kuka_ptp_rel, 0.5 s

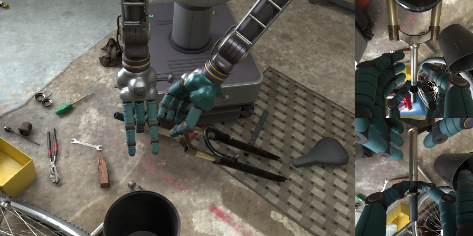R joints 11 80 -20 104 -8 -17 -6, 530 -313 370, 15 -1 -99, 99 0 15, 16, tips 0 -25 232, 37 138 227, 0 19 234, -37 124 232. L joints 1 97 4 87 141 10 33, 535 -189 351, 6 -50 -86, 99 -4 10, 50, tips 0 40 231, 37 -38 234, 0 -39 234, -37 -38 234. Torso joints 17. Camera 1372 -421 1402, -62 18 -76, 20 98 7

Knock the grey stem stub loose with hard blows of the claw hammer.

R: GRIP(0.4)
L: PTP_REL {A1 0.72, A2 7.26, A3 2.33, A4 -10.04, A5 -2.36, A6 -3.64, A7 0.70}
L: GRIP(49.8)
L: SET_thumb({thumb_x 0.0, thumb_y 4.7, thumb_z 2.1})
L: SET_index({index_x 0.0, index_y -2.7, index_z 1.0})
L: SET_middle({middle_x 0.0, middle_y -1.5, middle_z 1.0})
L: SET_ring({ring_x 0.0, ring_y -1.6, ring_z 1.0})
